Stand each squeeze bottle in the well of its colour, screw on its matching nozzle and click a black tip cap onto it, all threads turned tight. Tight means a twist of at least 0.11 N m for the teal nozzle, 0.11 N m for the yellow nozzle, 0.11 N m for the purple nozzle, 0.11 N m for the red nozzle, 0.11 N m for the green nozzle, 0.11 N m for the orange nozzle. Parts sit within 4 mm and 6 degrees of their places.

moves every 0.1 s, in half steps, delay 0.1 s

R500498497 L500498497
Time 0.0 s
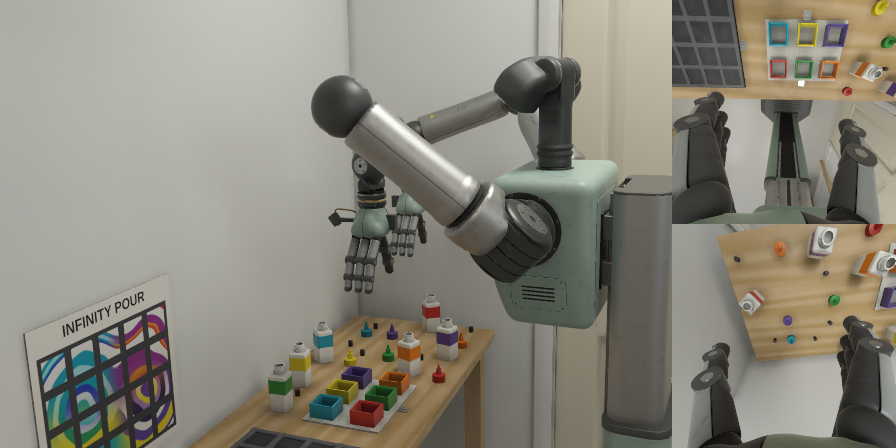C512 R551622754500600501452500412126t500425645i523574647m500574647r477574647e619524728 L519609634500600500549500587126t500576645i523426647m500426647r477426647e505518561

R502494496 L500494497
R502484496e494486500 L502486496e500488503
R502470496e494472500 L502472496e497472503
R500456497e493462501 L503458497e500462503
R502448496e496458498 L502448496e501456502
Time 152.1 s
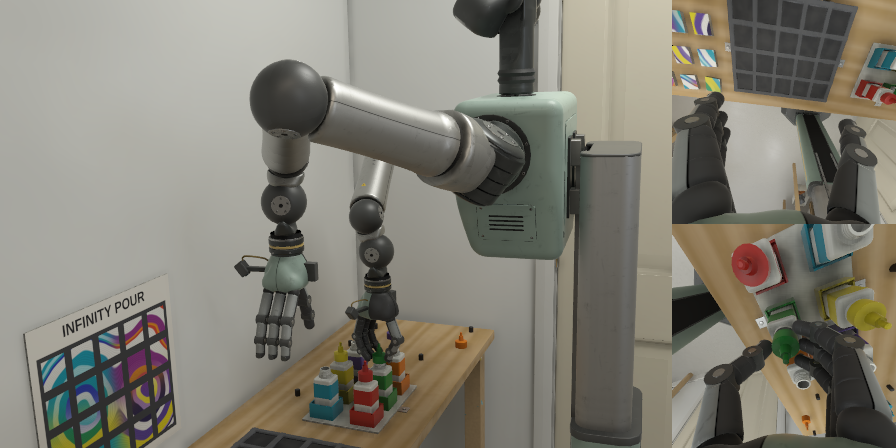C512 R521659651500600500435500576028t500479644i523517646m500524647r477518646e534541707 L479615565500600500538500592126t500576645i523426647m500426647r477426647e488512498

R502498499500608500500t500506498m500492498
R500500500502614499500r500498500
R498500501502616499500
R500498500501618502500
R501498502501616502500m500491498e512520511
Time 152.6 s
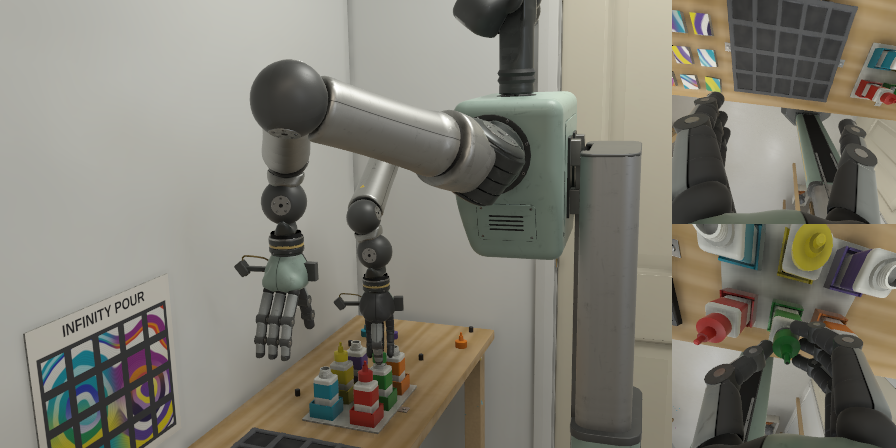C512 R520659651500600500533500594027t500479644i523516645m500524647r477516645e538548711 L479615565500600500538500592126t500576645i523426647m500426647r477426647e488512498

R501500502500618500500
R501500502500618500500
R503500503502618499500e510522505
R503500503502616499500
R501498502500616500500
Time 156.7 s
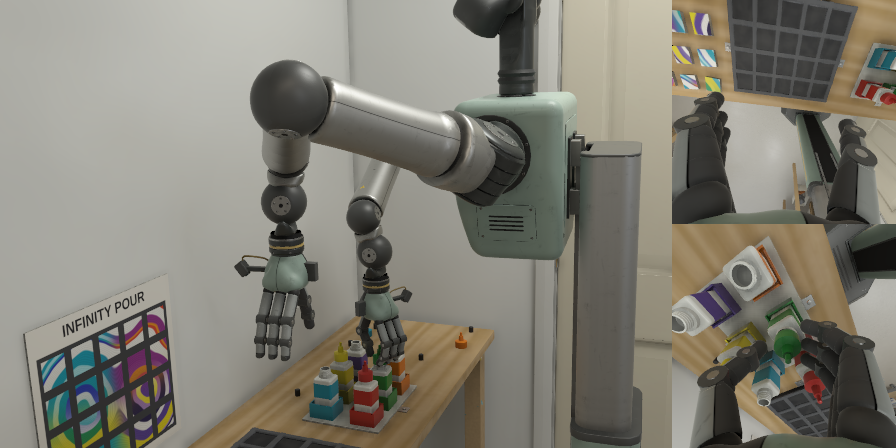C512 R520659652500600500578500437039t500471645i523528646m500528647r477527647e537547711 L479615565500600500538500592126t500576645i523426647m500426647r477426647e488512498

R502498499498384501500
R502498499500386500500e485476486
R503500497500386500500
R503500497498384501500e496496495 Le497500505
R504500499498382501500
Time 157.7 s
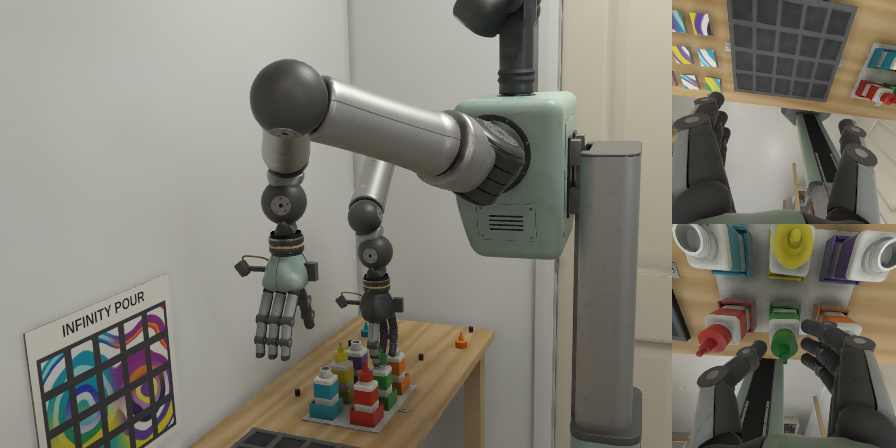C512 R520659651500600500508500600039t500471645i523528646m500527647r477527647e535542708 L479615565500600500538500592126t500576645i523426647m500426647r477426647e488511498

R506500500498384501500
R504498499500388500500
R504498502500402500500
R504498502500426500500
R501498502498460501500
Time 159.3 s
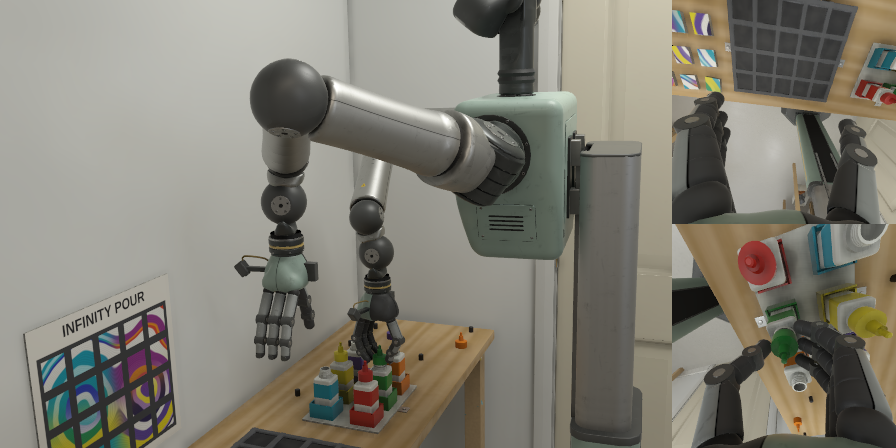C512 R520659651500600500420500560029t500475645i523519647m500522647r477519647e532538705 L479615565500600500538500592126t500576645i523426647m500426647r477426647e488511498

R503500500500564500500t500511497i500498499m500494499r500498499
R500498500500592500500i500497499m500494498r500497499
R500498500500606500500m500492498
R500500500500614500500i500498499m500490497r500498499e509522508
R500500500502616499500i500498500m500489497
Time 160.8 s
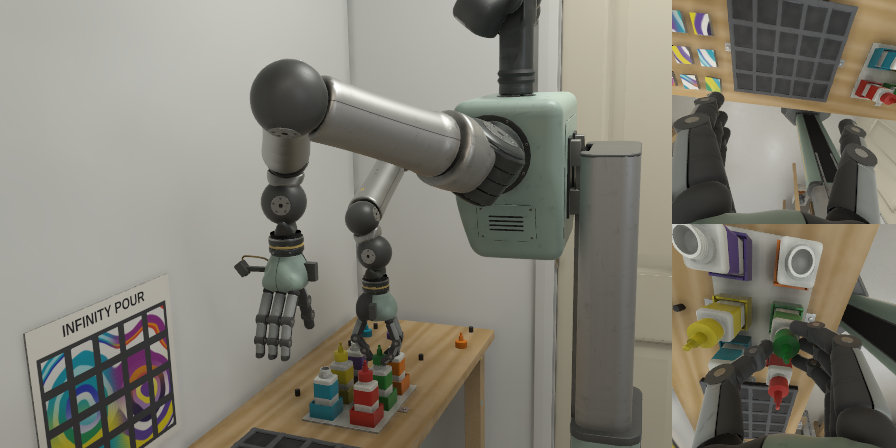C512 R520660652500600500591500458027t500479644i523515646m500524648r477515645e542556713 L479615565500600500538500592126t500576645i523426647m500426647r477426647e488511498

R504498502502616499500
R504500502502616499500
R503500500501618502500e499500498
R503500500501616502500e494488500
R503498500500616500500
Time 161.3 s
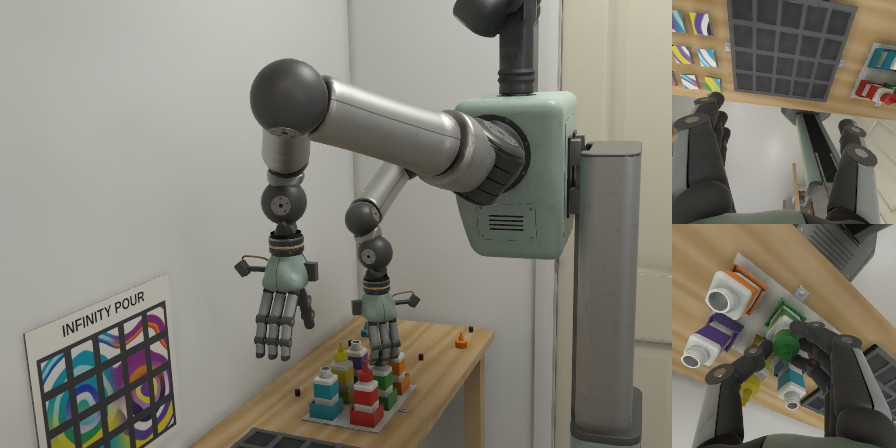C512 R520660652500600500505500400027t500479644i523515646m500524648r477515645e543558714 L479615565500600500538500592126t500576645i523426647m500426647r477426647e488511498

R504498499500616500500e501502502
R506500500502616499500e496496498
R504500499502616499500
R503498497500614500500e507516502
R504498499500614500500
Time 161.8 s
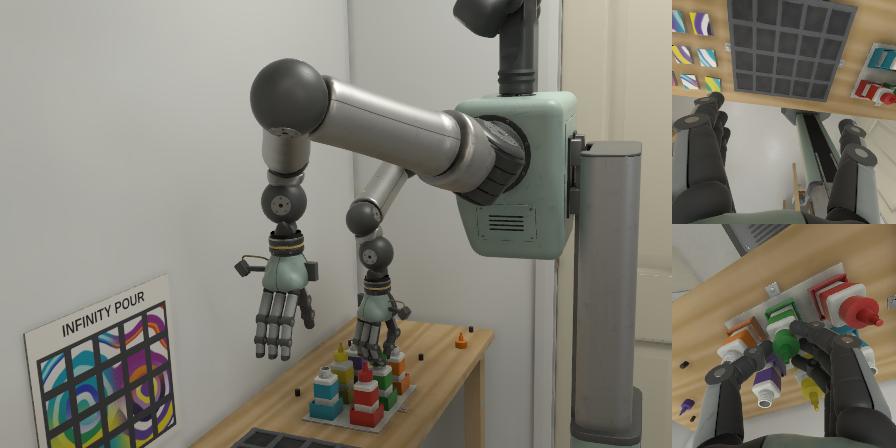C512 R521660651500600500414500449027t500479644i523515646m500524648r477515645e544560714 L479615565500600500538500592126t500576645i523426647m500426647r477426647e488511498

R503498500500598500500e500500500
R503500500500576500500e492484497
R502498499500544500500
hold
hold
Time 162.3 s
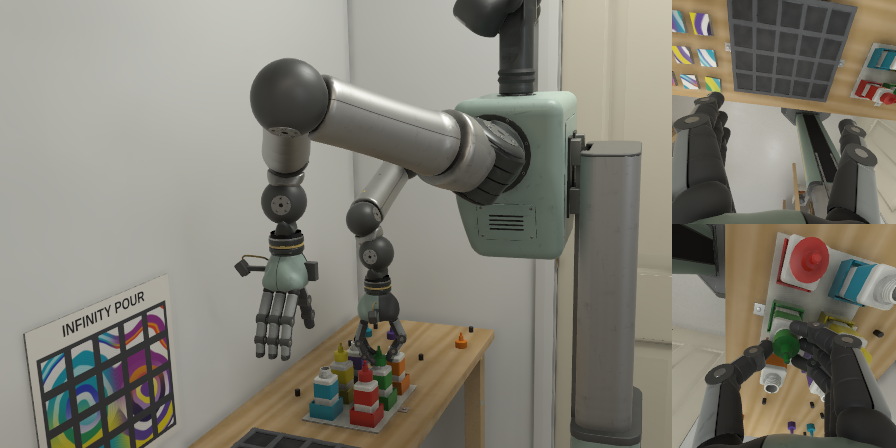C512 R521660651500600500401500514027t500479644i523515646m500524648r477515645e543559714 L479615565500600500538500592126t500576645i523426647m500426647r477426647e488511498

hold
R503500500500502500500t500503499m500494499
R503500500500498500500t500499500m500499500
R503498503500468500500i500501500m500501500r500501500
R503498503500432500500t500499500
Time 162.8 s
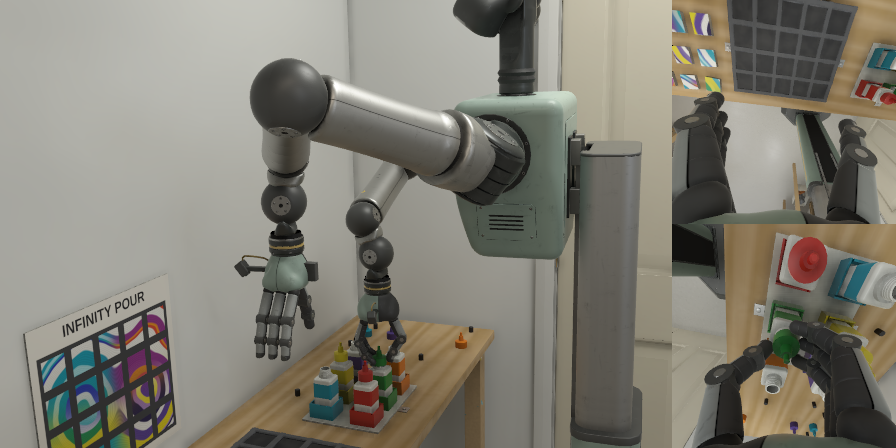C512 R521660651500600500400500505029t500478645i523515646m500525648r477515645e543559714 L479615565500600500538500592126t500576645i523426647m500426647r477426647e488511498

R503498503498404501500t500499500i500502500m500501500r500502500e493482498
R501498502498390501500i500502500m500501500r500502500
R501498502498382501500t500495500i500506500m500505499r500506500e489474496
R501498502498382501500t500494500i500509501r500509501
R501500502500384500500i500509501m500503499r500509501
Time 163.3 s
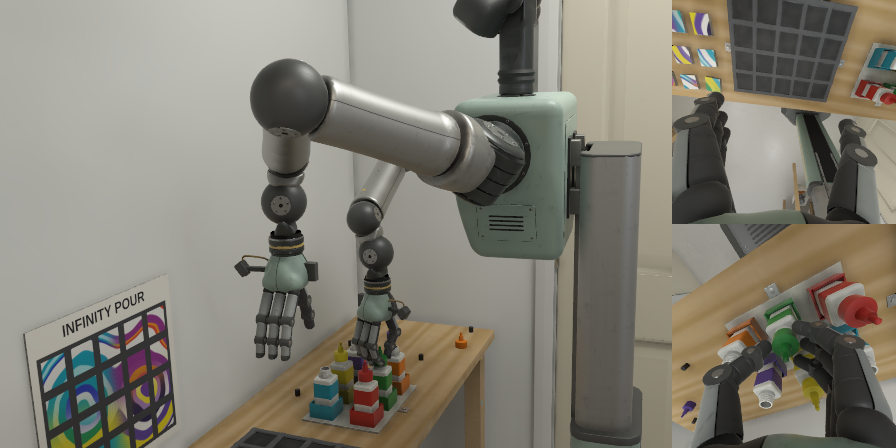C512 R520660652500600500442500418036t500474645i523521646m500529647r477520645e541554713 L479615565500600500538500592126t500576645i523426647m500426647r477426647e488511498

R501500502500384500500m500500499e486478491
R498498501498382501500m500498500r500504501
R500498500498382501500i500502500
R500498500500382500500e485476489
R500498500500382500500 Le497508500
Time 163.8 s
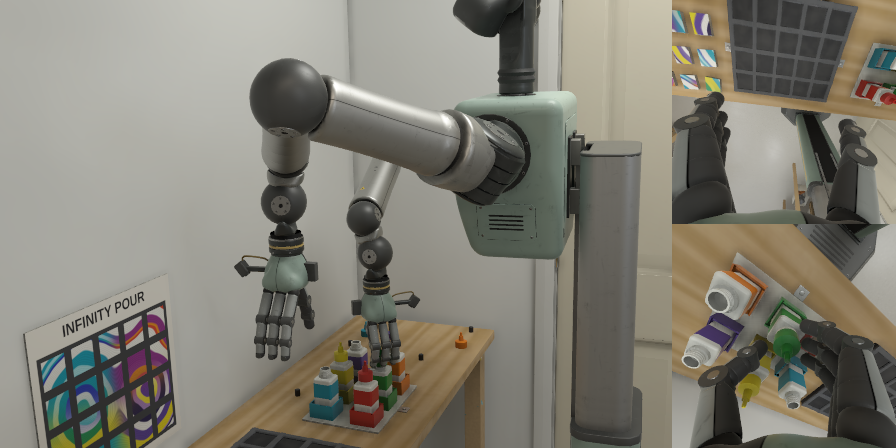C512 R520660652500600500546500411039t500471645i523527646m500528647r477527647e537548711 L479615565500600500538500592126t500576645i523426647m500426647r477426647e488511498

R502498499498382501500
R502500499498380501500e487474488
R502498499498384501500e490482488 Le498500504
R502498499498382501500e496496495 Le498498504
R503498497498382501500
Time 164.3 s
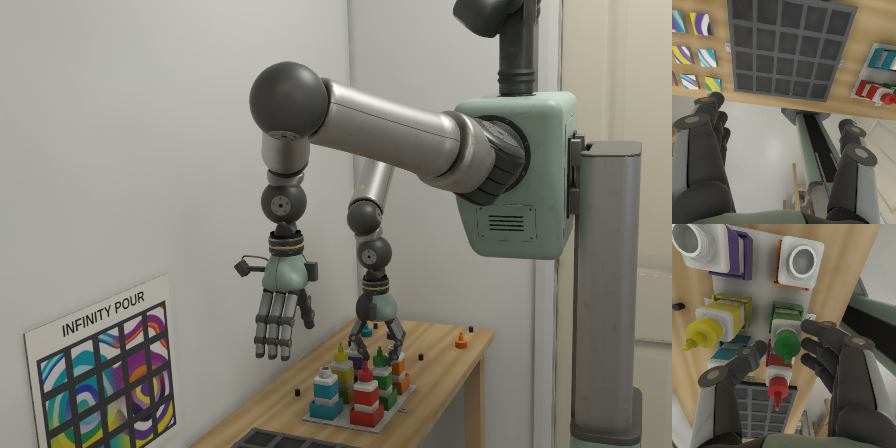C512 R520660651500600500600500501039t500471645i523527646m500528647r477527647e535543708 L479615565500600500538500592126t500576645i523426647m500426647r477426647e488512498

R504498499500382500500e500506500
R504500499500384500500
R504500499498384501500e500502500 Le498498504
R503498500498384501500e500500500 Le498494504
R504498499498380501500e502498499
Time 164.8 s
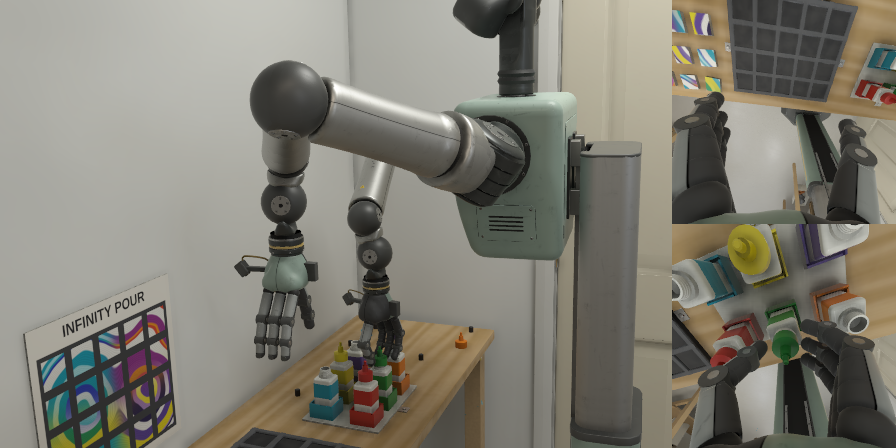C512 R520660651500600500543500590039t500471645i523527646m500528647r477527647e534543708 L479615565500600500538500592126t500576645i523426647m500426647r477426647e488512498

R504498499498384501500e501504502 Le498500501
R506498500500386500500
R504500502500402500500
R503500500498424501500
R504498502498456501500
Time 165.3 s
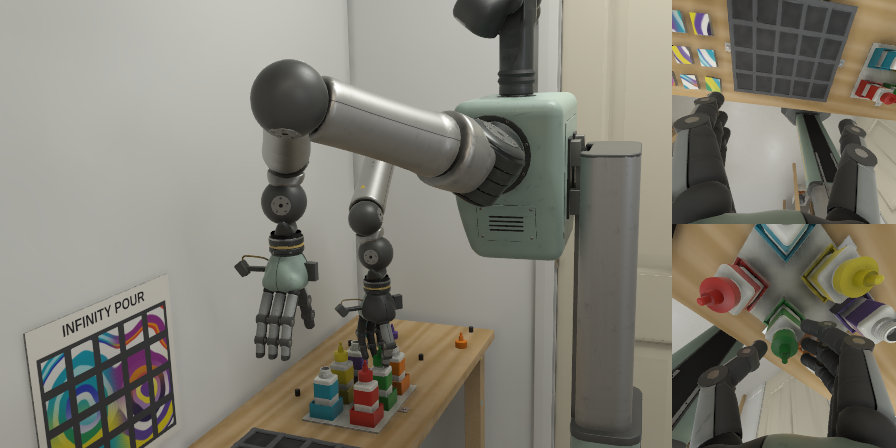C512 R520660651500600500452500588039t500471645i523527646m500528647r477527647e533541706 L479615565500600500538500592126t500576645i523426647m500426647r477426647e488512498

hold
hold
R501500502
Rt500501500i500499500m500498500r500498500
R503502500t500505500i500495500m500494500r500495500
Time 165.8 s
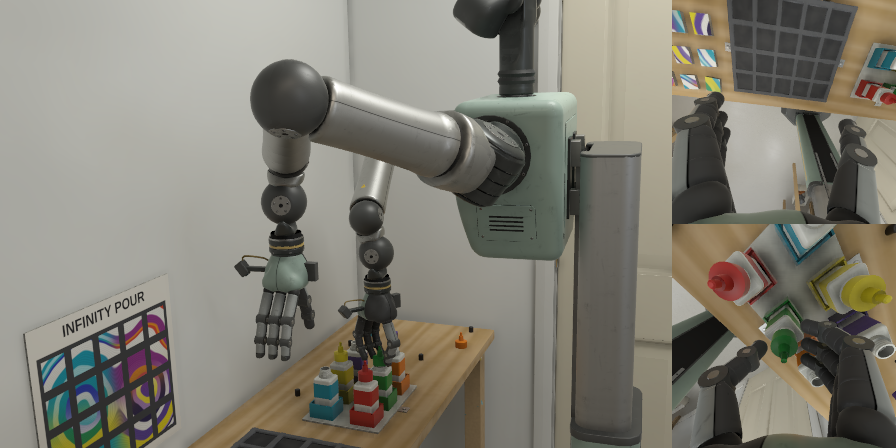C512 R520660651500600500447500585038t500471645i523527646m500527647r477527647e533540707 L479615565500600500538500592126t500576645i523426647m500426647r477426647e488512498

R504502499t500508500i500492500m500491500r500491500
Rt500511500i500489500m500489500r500489500
R504500499t500502500i500499500m500498500r500499500
Rt500506498i500499499m500496498r500499499
R504500499500504500500t500511495i500498498m500492496r500498498
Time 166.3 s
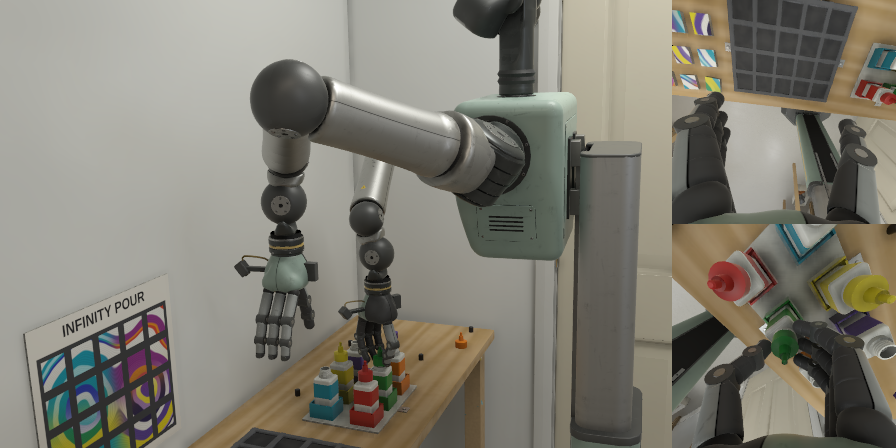C512 R521660651500600500447500585028t500477645i523520646m500523648r477519646e533541706 L479615565500600500538500592126t500576645i523426647m500426647r477426647e488512498

R503500500500532500500t500514494i500495498m500490496r500495498
R500498500500564500500t500512495
R500498500500590500500t500512496i500495499m500486496r500495499
R500500500502608499500m500484496
R498498501502612499500t500510497
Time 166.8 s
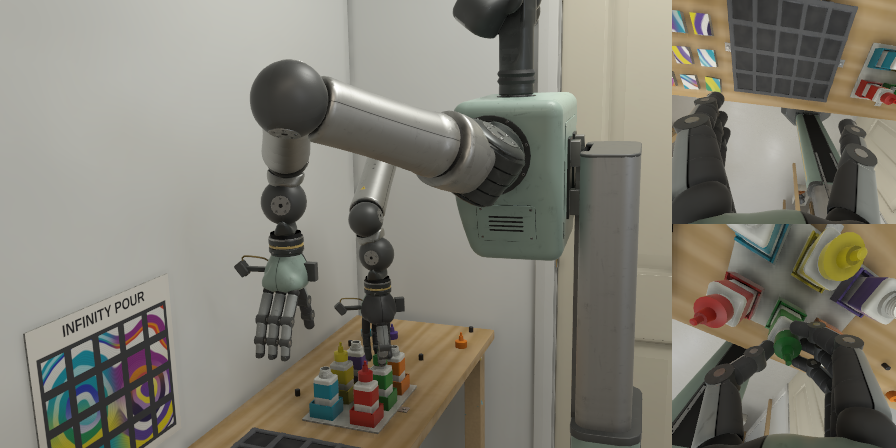C512 R520660651500600500508500600026t500481643i523514644m500525647r477513644e535546709 L479615565500600500538500592126t500576645i523426647m500426647r477426647e488512498

R498498501501614502500t500510497m500483496e509520508
R498500501501616502500t500511497i500499500r500499500
R500500503500616500500
R500500503500616500500
R501498504500616500500t500512496i500498500m500481495r500498500e512520508
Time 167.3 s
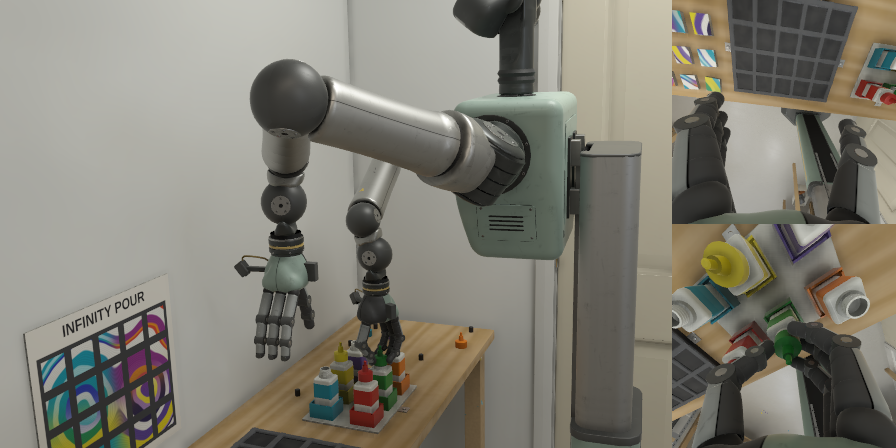C512 R519660651500600500591500541026t500481644i523513644m500525648r477512644e539552711 L479615565500600500538500592126t500576645i523426647m500426647r477426647e488511498

R503498503500616500500
R503500503500618500500
R503500503500616500500
R504498505502616499500e510516505
R505500503502614499500
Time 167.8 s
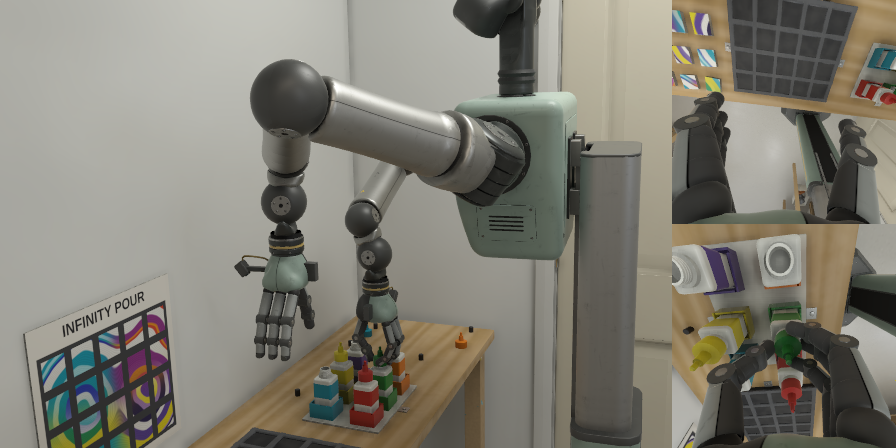C512 R520660652500600500578500438026t500481644i523511644m500525648r477510644e542558714 L479615565500600500538500592126t500576645i523426647m500426647r477426647e488511498

R504500502501614502500i500499500m500480494r500499500
R504500502501616502500e508514503
R505498503500610500500e498490501
R504498502500596500500
R506500500502578499500
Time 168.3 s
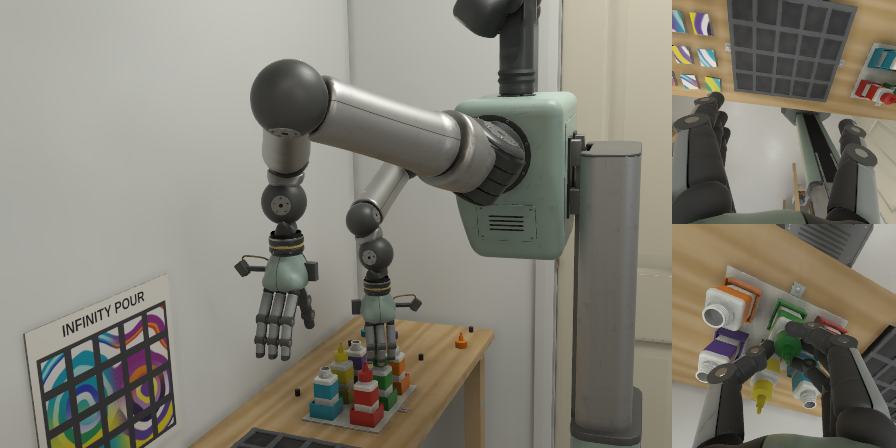C512 R520660652500600500489500401026t500481644i523510644m500525648r477510644e544559715 L479615565500600500538500592126t500576645i523426647m500426647r477426647e488511498

R506500500502560499500
R504498502500548500500
R503498500500542500500e497494500
R504500499500542500500e488480495
R503498500501542502500
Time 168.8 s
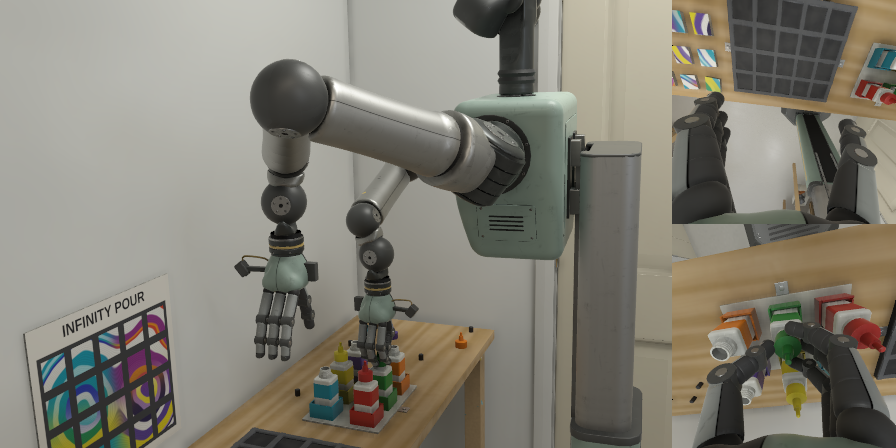C512 R521661652500600500444500417026t500481644i523510644m500525648r477510644e544559715 L479615565500600500538500592126t500576645i523426647m500426647r477426647e488511498

R503498500500540500500
R503500500500530500500
R501500502500520500500
R501498502500516500500
R503498500500494500500
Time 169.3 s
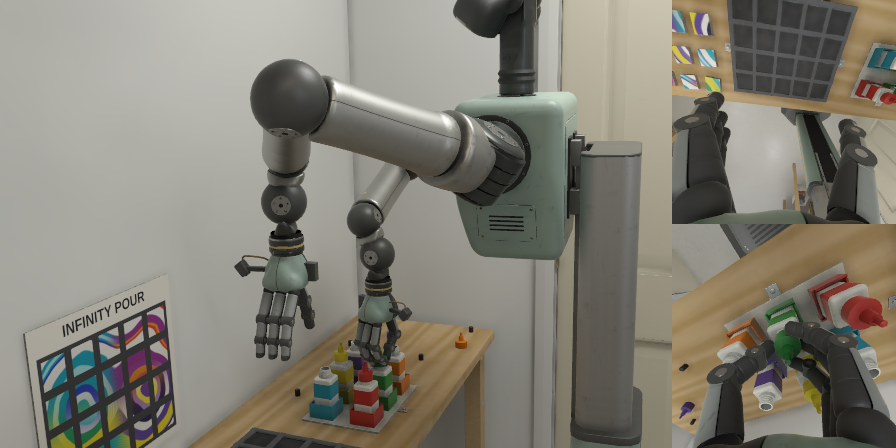C512 R521661652500600500425500434026t500481644i523510644m500525648r477510644e544560715 L479615565500600500538500592126t500576645i523426647m500426647r477426647e488511498

R503500500
hold
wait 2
R503498500500502500500t500507498m500488497
R502498499500504500500t500501500m500499500
R502498499500502500500t500499500i500501500m500501500r500501500
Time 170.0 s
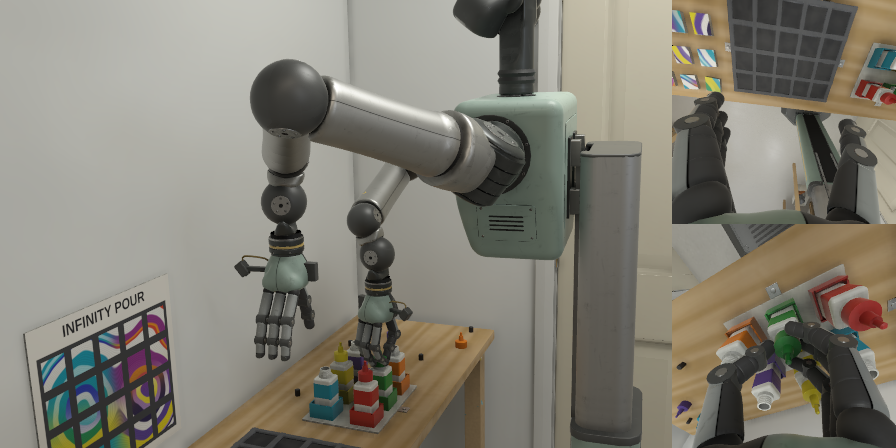C512 R521661652500600500428500430026t500481645i523510644m500525648r477509644e544560715 L479615565500600500538500592126t500576645i523426647m500426647r477426647e488511498

R500500500500498500500
R500500500t500499500i500502500m500501500r500502500
Rt500499500i500502500r500502500
R502498499t500495499i500505500m500504499r500505500
Rt500490500i500513502m500506499r500514502
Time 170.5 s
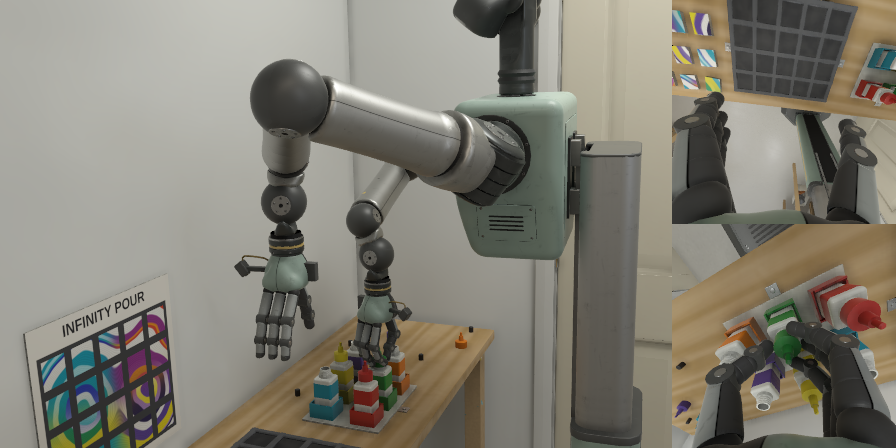C512 R521661652500600500428500430031t500478645i523513644m500527648r477512644e544560714 L479615565500600500538500592126t500576645i523426647m500426647r477426647e488511498

R502496499t500488500i500517502m500508499r500517502
R503490500t500487500i500518502m500509499r500519502
R503470500t500487500i500516501m500510499r500516501e490466501
R503452503i500512500r500513500e487442503
R507438508i500508500m500504500r500508500e494434508
